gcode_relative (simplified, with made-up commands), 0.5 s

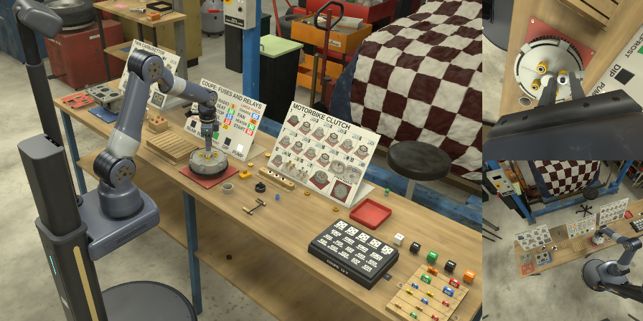R 508 13 114, 0 0 -100, 74 67 0, 27. Base. Camera -565 -1216 1099, 60 58 -55, 70 -72 0

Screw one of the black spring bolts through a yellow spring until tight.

G91 G1 X0.3 Y1.0 Z0.1 A-0.4 B-0.1 C31.2 S0.0
